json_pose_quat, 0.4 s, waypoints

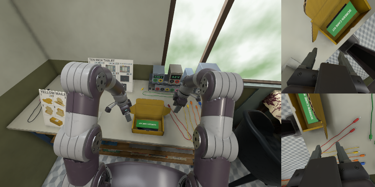R 503 -181 175, -3 12 -99, 100 -5 -3, 50. L 419 135 170, 0 -12 -99, -86 -51 6, 72. Base. Camera 22 7 790, 69 7 -72, 10 -100 0
{"right": {"position": [0.503, -0.181, 0.175], "rotation": [0.054, -0.724, -0.686, -0.033], "gripper": 0.050}, "left": {"position": [0.419, 0.135, 0.170], "rotation": [0.052, 0.868, -0.493, 0.027], "gripper": 0.072}, "base": [0.000, 0.000, 0.000]}

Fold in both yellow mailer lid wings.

{"right": {"position": [0.506, -0.138, 0.167], "rotation": [0.037, -0.709, -0.704, -0.014]}, "left": {"position": [0.485, 0.127, 0.170], "rotation": [0.025, 0.873, -0.486, 0.025]}}
